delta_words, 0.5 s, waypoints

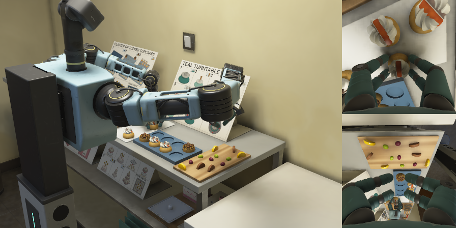R 163 608 1388, -18 96 21, -75 0 -66, 18, tips 19 -17 109, 19 17 109, -19 17 109, -19 -17 109. L -94 748 1735, 0 100 0, 93 0 37, 38, tips 19 26 131, 19 -28 131, -19 -28 131, -19 28 131. Base. Camera 774, -1 37 93, 100 1 0

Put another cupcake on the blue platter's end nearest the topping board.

R right 0 open 1t500500500i500500500m500500500r500500500 L right 0 close 22t500495500i500507499m500506500r500492498 B500500500
